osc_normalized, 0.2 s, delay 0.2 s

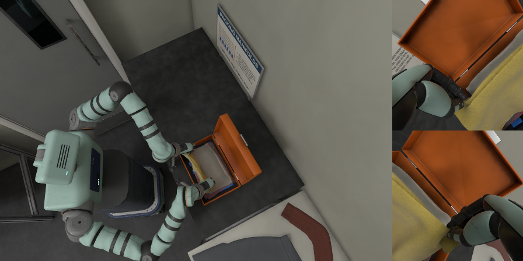R 613 -114 183, 3 2 -100, 92 40 3, 0, tips 12 37 104, 19 47 106, 4 45 106. L 541 51 182, 3 1 -100, -91 -40 -3, 0, tips 8 -40 101, 17 -44 104, 3 -53 104. Base. Camera 627 -246 1319, -3 33 -94, 99 -10 -7

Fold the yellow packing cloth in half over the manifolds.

[-0.003, 0.000, -0.021, -0.003, -0.001, 0.016, 1.00, 0.000, 0.000, 0.000, 0.000, 0.000, 0.000, 0.000, 0.000, 0.000, -0.012, -0.008, -0.031, -0.003, 0.002, 0.023, 1.00, 0.000, 0.000, 0.000, 0.000, 0.000, 0.000, 0.000, 0.000, 0.000, 0.000, 0.000, 0.000]
